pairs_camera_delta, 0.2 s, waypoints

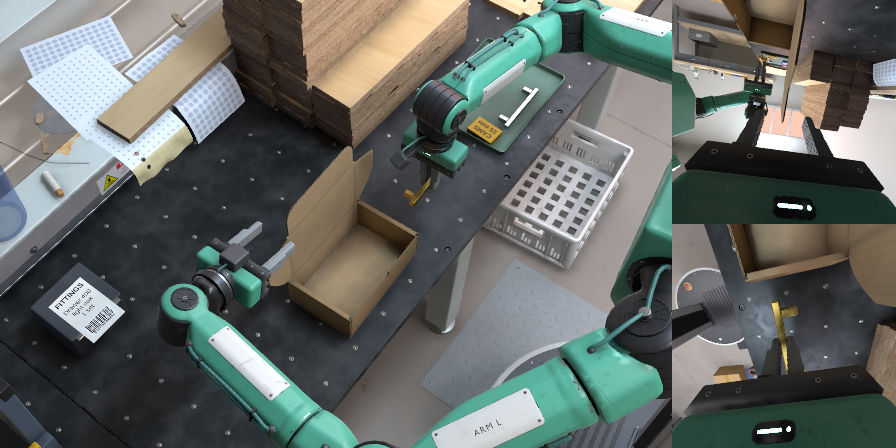R 175 -81 1645, 1 55 84, -80 -49 33, 9. L -104 26 1420, 58 -52 63, -81 -49 34, 56. Base. Camera 2308, -2 -54 -84

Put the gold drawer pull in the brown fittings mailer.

R: position x=-29 y=+38 z=-26 rotation rx=-0.2 ry=-0.2 rz=+0.1 grip=-9 | L: position x=+0 y=+0 z=+0 | base forward=+0 left=+0 turn_left=+0.0
